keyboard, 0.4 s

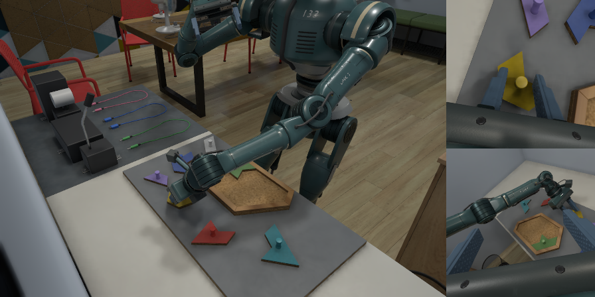R -17 244 945, 18 41 -89, -97 20 -10, 110. L -130 615 660, -42 78 47, 74 0 67, 35. Base. Camera 653, -1 57 82, 100 2 0

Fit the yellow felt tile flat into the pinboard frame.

L> x35
